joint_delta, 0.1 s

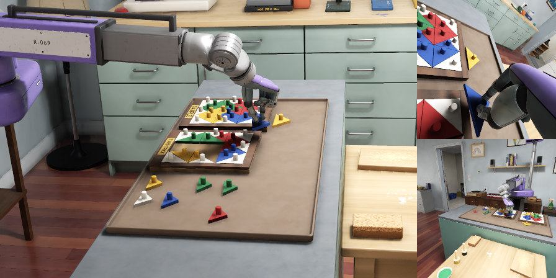R joints 17 86 174 33 -68 -66, 752 -106 80, 1 0 -100, 76 65 1, 0, tips 15 39 122, 16 61 122, 6 32 74, -8 29 67, -17 31 59. Torso joints 701. Base. Camera 631 -1771 688, -1 93 -37, 100 -2 -6

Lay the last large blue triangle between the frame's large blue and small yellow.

R555500490532381333500t501507497i501493498m500500498r500500497l500500500 B500500500
